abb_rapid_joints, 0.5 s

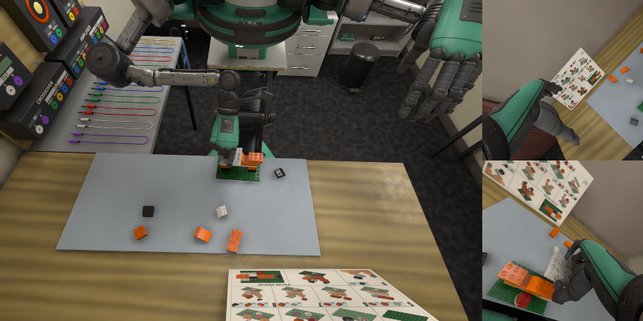R joints 60 37 -84 126 23 -93 88, 392 -41 151, 2 0 -100, 100 -7 2, 33, tips 15 14 109, 16 79 109, 6 45 63, -10 43 56, -22 41 51. L joints 80 61 -37 109 79 -99 25, 458 261 486, 0 0 -100, -97 25 0, 96, tips 15 12 123, 21 -106 124, 4 -106 125, -13 -107 122, -28 -104 102. Torso joints 344. Base. Camera 773 -18 739, -53 1 -85, -3 100 3
T_ROB_R: MoveAbsJ [60.1,37.2,-83.8,125.8,23.2,-93.0,87.8], vmax, fine, tool0;
T_ROB_R: g_MoveTo 33.1;
T_ROB_R: Set_thumb [15.4,13.8,109.2];
T_ROB_R: Set_index [15.5,79.1,109.2];
T_ROB_R: Set_middle [6.1,44.8,62.9];
T_ROB_R: Set_ring [-10.1,43.4,56.3];
T_ROB_R: Set_little [-22.1,41.4,50.8];
T_ROB_L: MoveAbsJ [80.5,60.6,-37.3,108.9,79.5,-99.3,25.5], vmax, fine, tool0;
T_ROB_L: g_MoveTo 96.0;
T_ROB_L: Set_thumb [15.1,12.0,123.1];
T_ROB_L: Set_index [21.1,-105.7,124.2];
T_ROB_L: Set_middle [4.0,-106.2,125.3];
T_ROB_L: Set_ring [-12.5,-106.9,121.6];
T_ROB_L: Set_little [-28.1,-104.4,102.2];
Set_torso [344.3];
Set_base [0.0,0.0,0.0];

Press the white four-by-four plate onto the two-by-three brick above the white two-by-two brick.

T_ROB_R: MoveAbsJ [56.9,43.6,-88.8,131.8,17.8,-89.9,89.5], vmax, fine, tool0;
T_ROB_R: g_MoveTo 17.5;
T_ROB_R: Set_thumb [16.5,23.8,107.4];
T_ROB_R: Set_index [16.7,70.1,107.2];
T_ROB_R: Set_middle [6.1,44.8,62.8];
T_ROB_R: Set_ring [-10.4,42.9,57.1];
T_ROB_R: Set_little [-21.8,41.4,50.7];
T_ROB_L: MoveAbsJ [80.6,60.6,-37.3,108.9,79.5,-99.4,25.4], vmax, fine, tool0;
Set_base [-0.1,0.1,0.0];
